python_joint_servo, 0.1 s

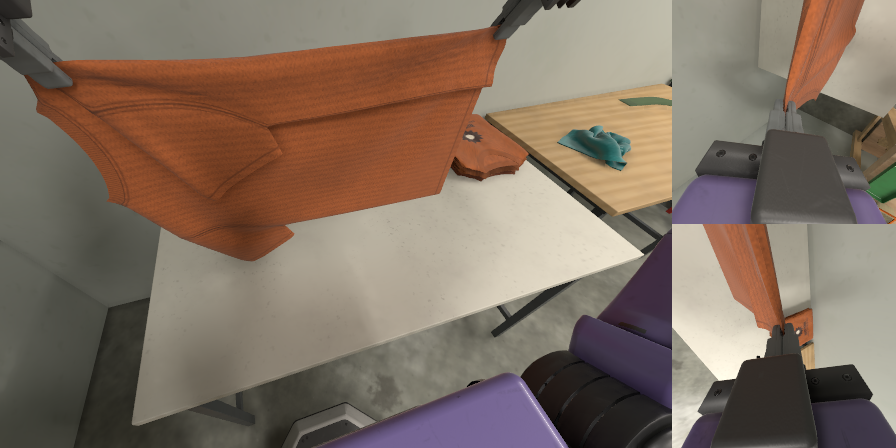R joints 140 60 82 74 -41 -123 -34, 540 -436 524, 53 0 -85, 85 0 53, 5. L joints 160 31 51 83 -27 -96 -24, 544 194 525, 53 0 -85, -85 0 -53, 5. Torso joints 737. Base. Head -17 50. Camera 124 -23 649, 62 -19 -76, -30 -96 0
right.servo_j([2.439, 1.052, 1.428, 1.288, -0.711, -2.153, -0.589])
right.gripper.move(0.005)
left.servo_j([2.799, 0.549, 0.894, 1.454, -0.471, -1.667, -0.412])
left.gripper.move(0.005)
torso.move(0.737)
base.move(0.000, 0.000, 0.000)
head.move(-0.301, 0.870)

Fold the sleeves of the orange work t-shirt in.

right.gripper.move(0.007)
left.servo_j([2.800, 0.550, 0.894, 1.456, -0.472, -1.666, -0.412])
left.gripper.move(0.007)
